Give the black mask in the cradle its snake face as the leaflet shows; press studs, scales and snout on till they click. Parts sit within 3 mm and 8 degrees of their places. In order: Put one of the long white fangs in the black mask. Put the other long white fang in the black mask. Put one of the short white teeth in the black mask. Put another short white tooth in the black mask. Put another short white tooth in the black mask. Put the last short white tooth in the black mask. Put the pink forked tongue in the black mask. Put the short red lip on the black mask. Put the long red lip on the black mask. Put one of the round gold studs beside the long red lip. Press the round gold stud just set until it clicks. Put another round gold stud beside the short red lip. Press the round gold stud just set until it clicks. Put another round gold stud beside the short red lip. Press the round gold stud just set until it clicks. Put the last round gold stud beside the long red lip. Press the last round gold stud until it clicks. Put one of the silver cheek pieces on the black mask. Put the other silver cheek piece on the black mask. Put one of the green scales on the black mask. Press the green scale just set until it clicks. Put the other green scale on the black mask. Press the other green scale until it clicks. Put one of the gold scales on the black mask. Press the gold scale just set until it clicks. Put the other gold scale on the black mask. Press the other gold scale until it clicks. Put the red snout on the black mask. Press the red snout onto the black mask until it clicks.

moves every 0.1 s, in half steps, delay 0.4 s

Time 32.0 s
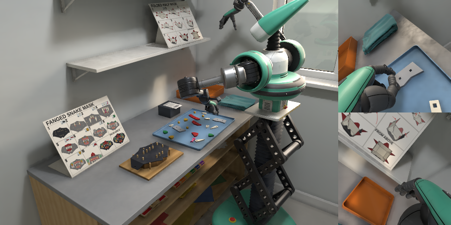C523 R604562766500600500421500562096t515488623i521606624m504606625r487607622l472604602e676575732 L567692675500600500442500418000t533422595i529390621m505460564r491463559l478462555e524610585

L444486579e515508567
L453498585e521510575
L461510585502496500500e529516577
L467522577502492500500
L475524562501492502500
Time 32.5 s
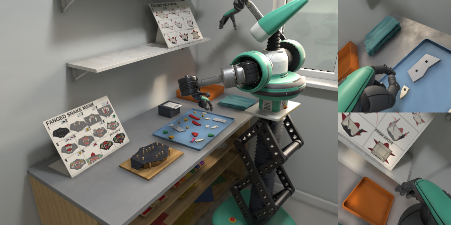C523 R604562766500600500421500562096t515488623i521606624m504606625r487607622l472604602e676575732 L555688688500600500431500427000t533422595i529390621m505460564r491463559l478462555e525610593

L481524545500494502500
L488514524
L496504507501498502500
hold
hold
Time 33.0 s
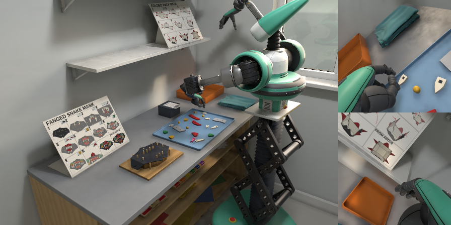C523 R604562766500600500421500562096t515488623i521606624m504606625r487607622l472604602e676575732 L546692708501600500434501425000t533422595i529390621m505460564r491463559l478462555e533615612

hold
hold
L508510483
L516522469
L514526475
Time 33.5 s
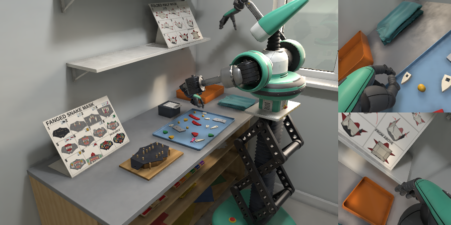C523 R604562766500600500421500562096t515488623i521606624m504606625r487607622l472604602e676575732 L545693710500600500435500424000t533422595i529390621m505460564r491463559l478462555e535616615

L506524491
L502520500
L500516502
L498510500
hold
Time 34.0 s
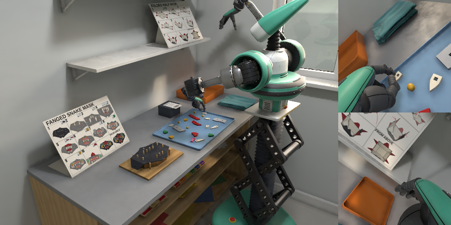C523 R604562766500600500421500562096t515488623i521606624m504606625r487607622l472604602e676575732 L548698705500600500435500424000t533422595i529390621m505460564r491463559l478462555e534618612

L492500492
L485500486
L479500485
L481500485
L481500485e492494490
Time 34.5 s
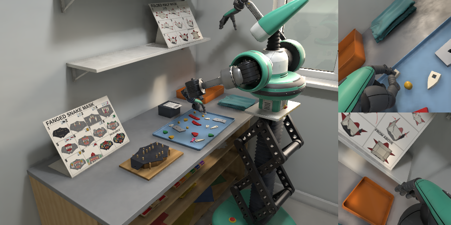C523 R604562766500600500421500562096t515488623i521606624m504606625r487607622l472604602e676575732 L548701705500600500435500424000t533422595i529390621m505460564r491463559l478462555e535620612

L483500486
L488498491
hold
L500490500
L498478501
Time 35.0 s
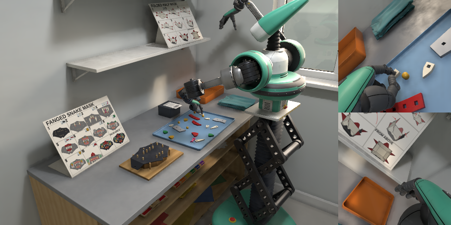C523 R604562766500600500421500562096t515488623i521606624m504606625r487607622l472604602e676575732 L542701701500600500435500424000t533422595i529390621m505460564r491463559l478462555e533619609

L487462509
L480454516
L487466513
L495488505
hold
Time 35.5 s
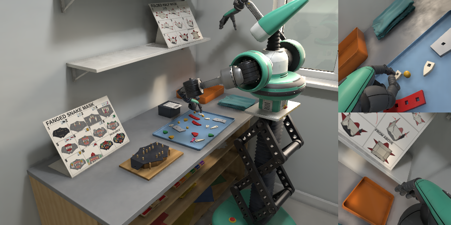C523 R604562766500600500421500562096t515488623i521606624m504606625r487607622l472604602e676575732 L541697701500600500435500424000t533422595i529390621m505460564r491463559l478462555e532618608

L500500500
L499498498500498500500
L491496486500490500500
L480492471500480500500
L471488456500472500500e471474442
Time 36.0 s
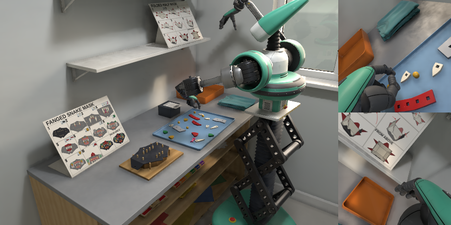C523 R604562766500600500421500562096t515488623i521606624m504606625r487607622l472604602e676575732 L538692703500600500435500424000t533422595i529390621m505460564r491463559l478462555e532616609

L465486449500468500500
L462488446500466498500
L462488446500464498500
L462492446500464500500
L463494446500464500500
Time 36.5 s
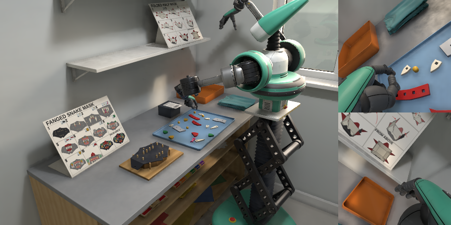C523 R604562766500600500421500562096t515488623i521606624m504606625r487607622l472604602e676575732 L534690696500600500448500415000t533422595i529390621m505460564r491463559l478462555e528613601

L463498446498464500500e493472443
L462500446498464500500e496474448
L462500446500464498500e500482449
L462500446500462498500
L462504446500462500500
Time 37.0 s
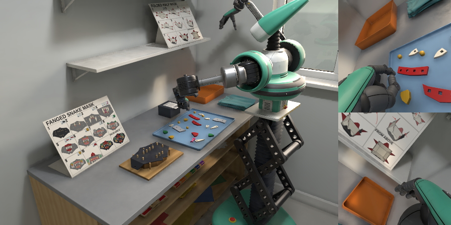C523 R604562766500600500421500562096t515488623i521606624m504606625r487607622l472604602e676575732 L523688682500600500479500402000t533422595i529390621m505460564r491463559l478462555e523606583

L463510446500464500500
L463514446498464500500
L462516446498464500500
L463516448500466500500
L466516453500468500500
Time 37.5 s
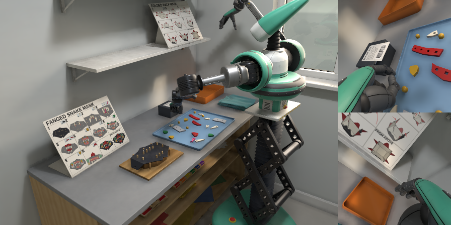C523 R604562766500600500421500562096t515488623i521606624m504606625r487607622l472604602e676575732 L513689667500600501513501401000t533422595i529390621m505460564r491463559l478462555e523602569

L472514461500474500500
L480512473500480500500
L489506485500488500500
hold
hold
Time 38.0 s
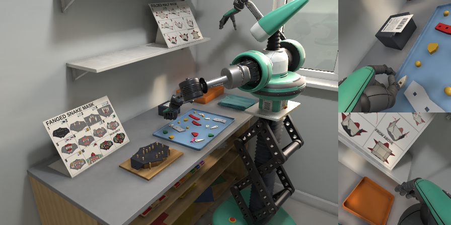C523 R604562766500600500421500562096t515488623i521606624m504606625r487607622l472604602e676575732 L503693654500600500543500410000t533422595i529390621m505460564r491463559l478462555e526603559

hold
L518508510
L534518520
L527524515
L511524507
L502522500
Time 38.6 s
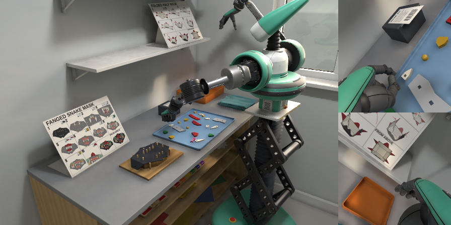C523 R604562766500600500421500562096t515488623i521606624m504606625r487607622l472604602e676575732 L501694651500600500549500413000t533422595i529390621m505460564r491463559l478462555e527604556

L500516500
hold
L499502498
L495502488
L491502479
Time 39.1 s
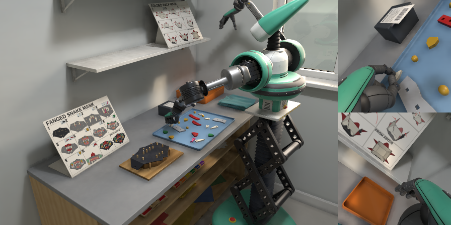C523 R604562766500600500421500562096t515488623i521606624m504606625r487607622l472604602e676575732 L506700654500600500549500413000t533422595i529390621m505460564r491463559l478462555e527608559

L490500473e501486486
L490500473
L490500473i500501501
L491502475
L490500473
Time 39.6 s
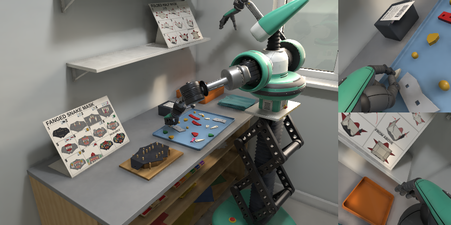C523 R604562766500600500421500562096t515488623i521606624m504606625r487607622l472604602e676575732 L505701651500600501549501413000t533422595i529390621m505460564r491463559l478462555e527608558

L490500473
L496500474
L504502476
L506502477
L505500479i499502501
